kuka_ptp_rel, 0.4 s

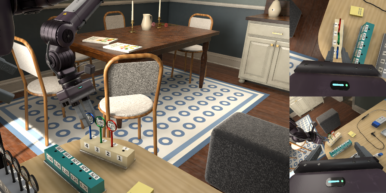R joints 48 48 -27 116 -75 1 -93, 500 -76 315, 32 73 -60, 85 -51 -17, 110. L joints 106 35 -125 121 -62 -31 2, 473 156 114, 48 9 -87, 17 -99 0, 24. Torso joints 749. Camera 1052 -304 520, -57 72 -41, 78 63 3

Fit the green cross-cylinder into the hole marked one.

R: PTP_REL {A1 -0.03, A2 0.02, A3 0.02, A4 0.05, A5 0.01, A6 0.00, A7 0.01}
L: PTP_REL {A1 1.55, A2 0.54, A3 1.14, A4 0.75, A5 -1.64, A6 1.77, A7 0.45}
L: GRIP(34.7)
